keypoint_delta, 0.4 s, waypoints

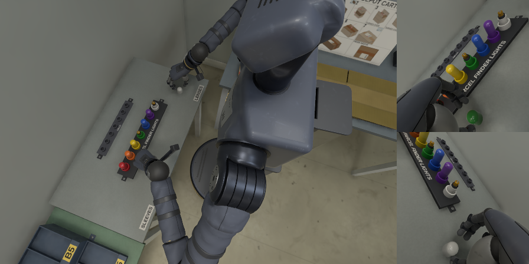R -91 861 557, 0 100 0, -98 0 -19, 36, tips 15 22 125, 24 72 125, 6 73 126, -10 40 66, -22 39 60. L -202 862 177, 0 100 0, 78 0 -63, 36, tips 15 -22 124, 24 -72 125, 6 -73 126, -10 -40 66, -21 -39 60. Base. Camera 1777, 0 94 34, 100 0 0

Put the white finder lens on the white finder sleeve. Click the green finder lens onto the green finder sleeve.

R500533499504501502495501500t500500500i500500500m500500500r500500500l500500500 L501534500503499498496499503t500501500i500500500m500500500r500500500l500500500 B500500500
